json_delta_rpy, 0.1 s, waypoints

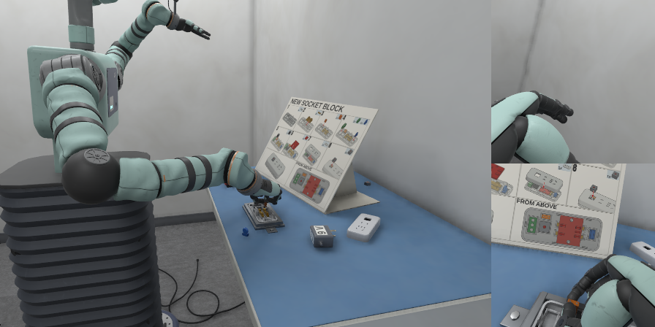R 480 -266 23, 6 57 -82, 99 -11 0, 0, tips 15 31 90, 16 45 92, 6 38 52. L 404 355 498, 84 -33 -42, -34 -94 7, 81, tips 13 10 103, 18 -89 104, 3 -89 105. Base. Camera 248 -1066 373, 21 94 -28, 98 -22 -1

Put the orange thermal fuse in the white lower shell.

{"right": {"position": {"x": -1.0, "y": 0.5, "z": -1.0}, "rotation": {"roll": 0.0, "pitch": 0.1, "yaw": -0.3}, "thumb": {"thumb_x": 0.9, "thumb_y": 5.5, "thumb_z": -2.4}, "index": {"index_x": 1.2, "index_y": -5.4, "index_z": -3.0}, "middle": {"middle_x": 0.0, "middle_y": 0.0, "middle_z": -0.1}}, "left": {"position": {"x": 0.0, "y": 0.2, "z": -0.1}}, "base": {"forward": -0.5, "left": -0.3, "turn_left": 0.0}}
